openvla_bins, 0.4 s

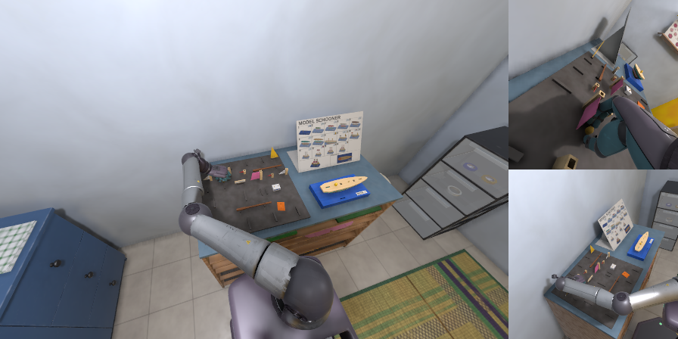R -174 57 1002, 7 66 75, 96 -25 12, 20, tips 15 30 124, 24 64 125, 6 64 126, -10 40 66, -21 39 59. Base. Head -16 47. Camera 808, 1 -67 -74

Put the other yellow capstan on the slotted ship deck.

128 127 127 128 128 128 23 128 132 128 128 123 128 128 123 128 128 128 128 128 128 128 128 128 128 128 128
